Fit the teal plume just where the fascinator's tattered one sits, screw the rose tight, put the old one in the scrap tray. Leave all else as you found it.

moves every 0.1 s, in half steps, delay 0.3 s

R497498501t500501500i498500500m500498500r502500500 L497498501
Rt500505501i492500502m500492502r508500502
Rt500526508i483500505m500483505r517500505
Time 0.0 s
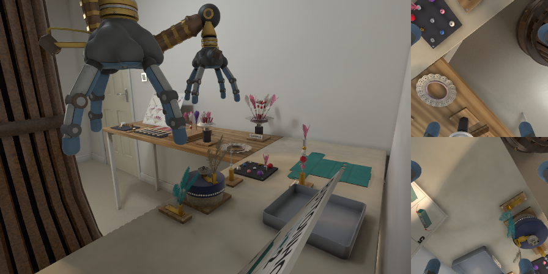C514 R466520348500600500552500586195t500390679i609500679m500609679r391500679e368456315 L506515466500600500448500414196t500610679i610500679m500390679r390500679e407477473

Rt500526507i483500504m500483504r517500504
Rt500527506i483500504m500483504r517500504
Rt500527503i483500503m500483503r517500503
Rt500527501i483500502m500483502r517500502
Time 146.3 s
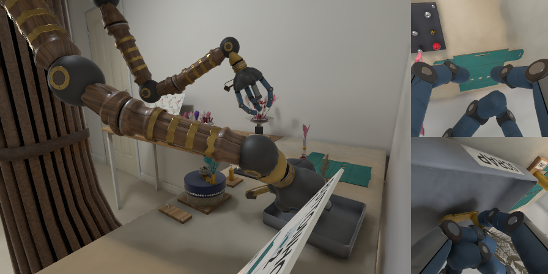C514 R572580380567562542555421528000t500516652i514497680m500476612r486500681e430498374 L561529485547588491495513599000t500535679i532500678m500524633r467500679e435510516

hold
hold
hold
hold
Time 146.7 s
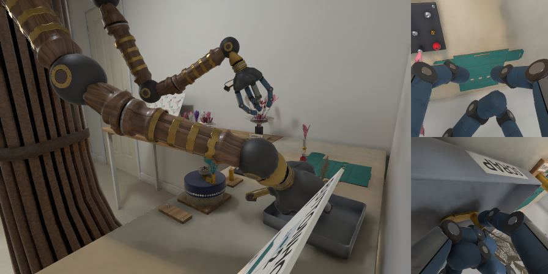C514 R572581380567562542555422528000t500517652i514497680m500476612r486500681e431497374 L561529485547588491495513599000t500535679i532500678m500524633r467500679e435510516

Rt500502499i507500501r493500501
Rt500502500
Rt500502500i507500501r493500501
Rt500502500i507501500r493500500
Rt500503498i507502500r493500500
Rt500504495i507502500r493500500
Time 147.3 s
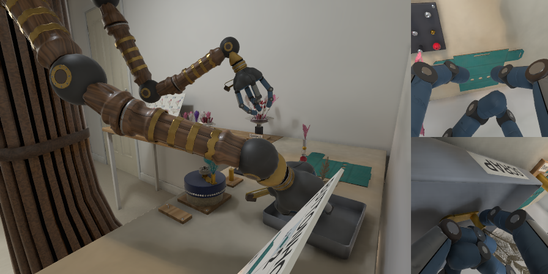C514 R572581380567562542556422528000t500516654i518497681m500476611r482500681e431497374 L561529485547588491495513599000t500535679i532500678m500524633r467500679e435510516

Ri505502499r495500499
Rt500504495i502501499r498500499
Rt500503496i500501499r500500498
Ri500500499
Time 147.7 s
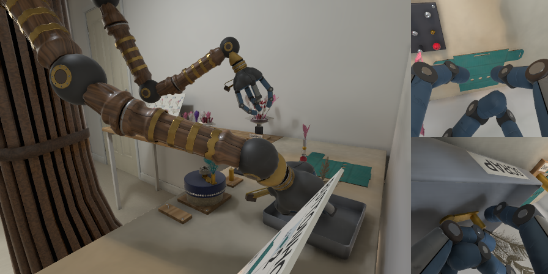C514 R572581380567562542556422528000t500516655i526499681m500476611r474500681e431497374 L561529485547588491495513599000t500535679i532500678m500524633r467500679e435510516

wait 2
R485480493t500502498
R474462486t500502499
R473454483
R478450479t500502499
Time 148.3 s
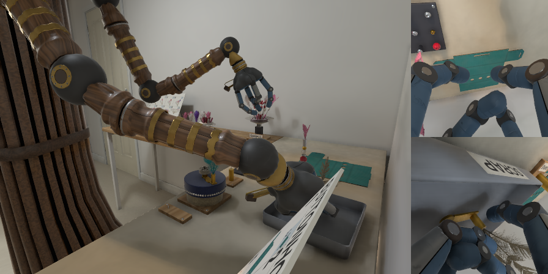C514 R572581380567562542556422528000t500517652i527500679m500476611r473500679e431497374 L561529485547588491495513599000t500535679i532500678m500524633r467500679e435510516

R482440472t500502500
R484430469t500502500
R485426467t500503498
R485428467t500504495
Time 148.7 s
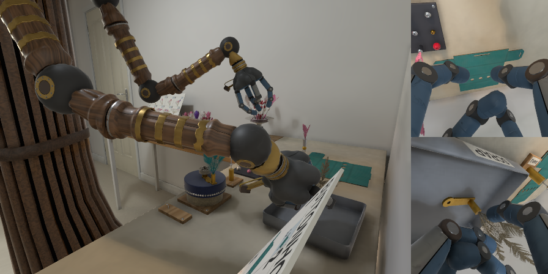C514 R567572376567562541556422528000t500517653i527500679m500476611r473500679e422503374 L560529485547588491495513599000t500535679i532500678m500524633r467500679e435510516

R487438473
R488452481t500504495
R495474490t500503496
hold
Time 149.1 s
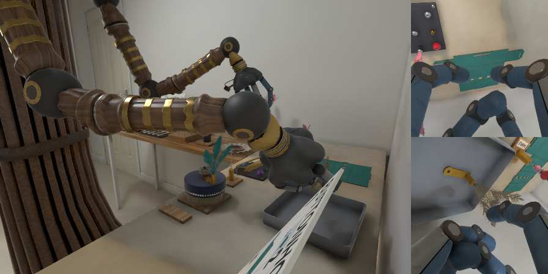C514 R564557368567562541556422528000t500516655i527500679m500476611r473500679e417504372 L561529485547588491495513599000t500535679i532500678m500524633r467500679e435510516

R499498502
hold
Rt500502498
Rt500502499
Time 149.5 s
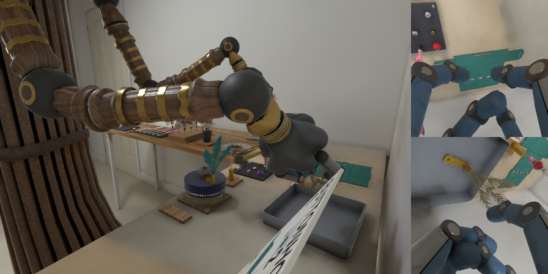C514 R563550366567562541556422528000t500517652i527500679m500476611r473500679e417504371 L560529485547588491495513599000t500535679i532500678m500524633r467500679e435510516

hold
Rt500502499
Rt500502500
Rt500502500
Rt500503498
Rt500504495
hold
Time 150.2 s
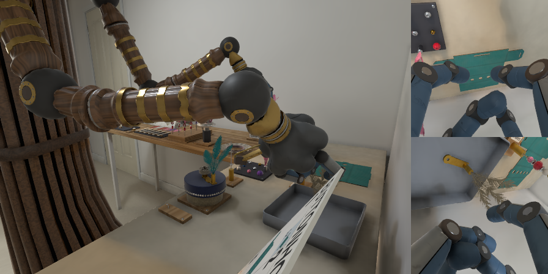C514 R563550366567562542556422528000t500516655i527500679m500476612r473500679e417504371 L561529485547588491495513599000t500535679i532500678m500524633r467500679e435510516

Rt500504495
Rt500503496
hold
hold
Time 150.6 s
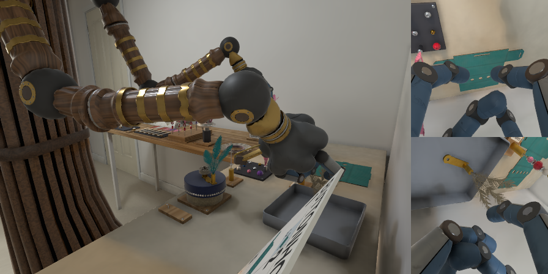C514 R563550366567562542556422528000t500517653i527500679m500476611r473500679e417504371 L561529485547588491495513599000t500535679i532500678m500524633r467500679e435510516

hold
